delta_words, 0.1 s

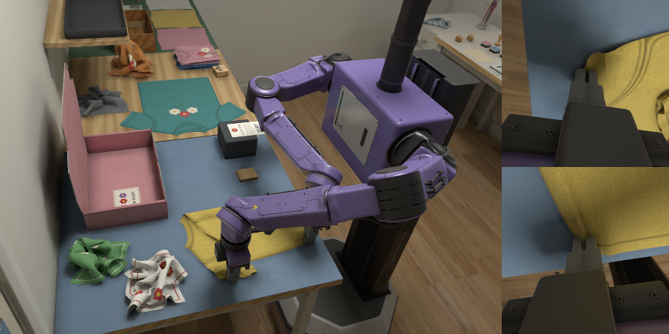R 227 882 764, 0 100 0, -29 0 96, 4. L 19 882 629, -1 100 0, -29 0 96, 3. Base. Camera 896, 5 64 76, 100 -7 0

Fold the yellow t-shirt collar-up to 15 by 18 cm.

R left 1 down 2 away 1 tipaway 0 open 2 L down 2 away 1 close 3 B500500500
